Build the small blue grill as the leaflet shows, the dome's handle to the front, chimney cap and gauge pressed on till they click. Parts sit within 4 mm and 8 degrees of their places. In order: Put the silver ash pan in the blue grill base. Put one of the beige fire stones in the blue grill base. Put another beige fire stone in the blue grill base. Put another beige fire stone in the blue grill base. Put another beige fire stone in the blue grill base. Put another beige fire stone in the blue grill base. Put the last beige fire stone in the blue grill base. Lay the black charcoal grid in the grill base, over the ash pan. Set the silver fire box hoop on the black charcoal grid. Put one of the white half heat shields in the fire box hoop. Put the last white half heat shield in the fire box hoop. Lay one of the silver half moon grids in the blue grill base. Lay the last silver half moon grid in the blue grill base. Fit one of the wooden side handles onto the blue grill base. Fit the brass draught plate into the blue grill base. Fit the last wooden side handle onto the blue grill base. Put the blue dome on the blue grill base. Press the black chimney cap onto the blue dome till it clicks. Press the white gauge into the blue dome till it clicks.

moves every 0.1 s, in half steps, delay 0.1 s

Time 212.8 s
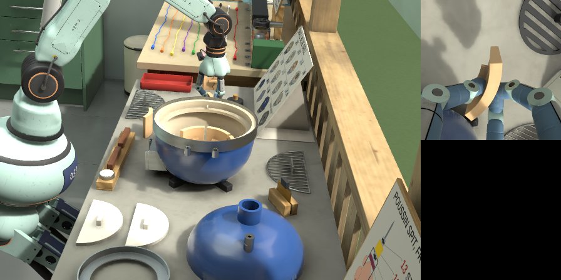C528 R514696694501600500600499501004t500486646i505507643m499508642e440595672

R499392496
R501398485500504500500
R503406463500516500500
R502424436498526500500
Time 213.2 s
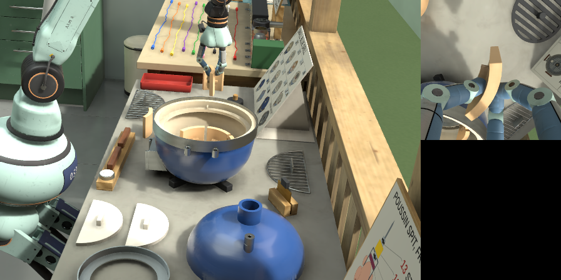C528 R514673692501600500600499499004t500486646i506507643m500508642e432590670

R503452418496532499500
R504478412496536499500
R505492409496536499500
R505498409495536497500
